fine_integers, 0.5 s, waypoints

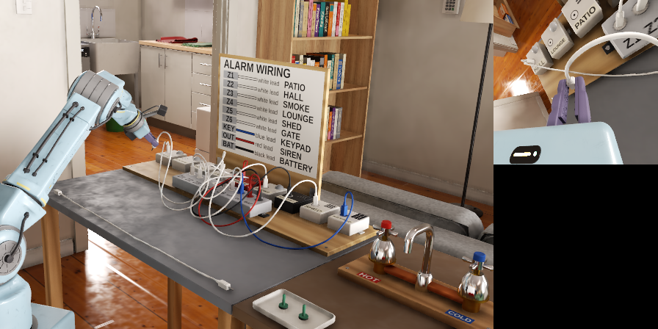R 793 -9 916, 60 -36 -71, -74 -58 -33, 11. Base. Camera -759 -726 1344, 93 25 -28, 27 -96 4
79319,-897,91603,25112,-14222,11811,1095,0,0,0

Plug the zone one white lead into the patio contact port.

87631,-9602,88411,23120,-8447,13324,0,-1,1,-2
